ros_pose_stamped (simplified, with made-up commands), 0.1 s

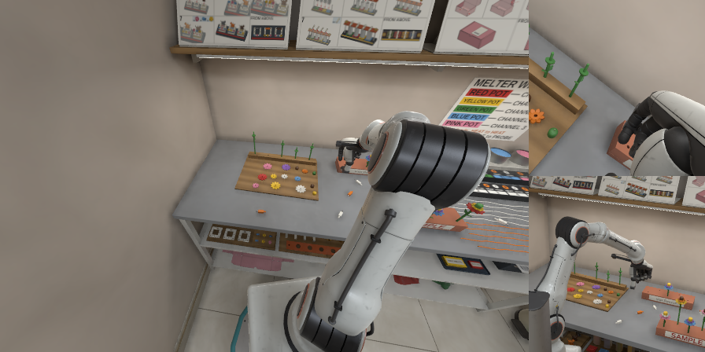R 627 -306 111, 1 0 -100, 97 -24 1, 30, tips 23 31 156, 23 102 158, 9 62 105, -14 57 94, -30 55 85. Base. Camera 22 146 689, 70 -8 -71, -12 -99 0
pose: {position: {x: 0.6269, y: -0.3061, z: 0.1113}, orientation: {x: 0.787, y: 0.617, z: 0.004, w: 0.005}}
gripper: {position: 0.0301}
thumb: {thumb_x: 0.0231, thumb_y: 0.0305, thumb_z: 0.1565}
index: {index_x: 0.0229, index_y: 0.1018, index_z: 0.1583}
middle: {middle_x: 0.0091, middle_y: 0.0621, middle_z: 0.1052}
ring: {ring_x: -0.0143, ring_y: 0.0573, ring_z: 0.0942}
little: {little_x: -0.0301, little_y: 0.0552, little_z: 0.0846}
base: {forward: 0.0000, left: 0.0000, turn_left: 0.000}

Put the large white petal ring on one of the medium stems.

pose: {position: {x: 0.6159, y: -0.2564, z: 0.0985}, orientation: {x: 0.813, y: 0.582, z: 0.000, w: -0.005}}
gripper: {position: 0.0300}
thumb: {thumb_x: 0.0231, thumb_y: 0.0306, thumb_z: 0.1565}
index: {index_x: 0.0228, index_y: 0.1019, index_z: 0.1584}
middle: {middle_x: 0.0091, middle_y: 0.0622, middle_z: 0.1053}
ring: {ring_x: -0.0143, ring_y: 0.0574, ring_z: 0.0941}
little: {little_x: -0.0296, little_y: 0.0551, little_z: 0.0847}
base: {forward: 0.0002, left: 0.0001, turn_left: 0.000}
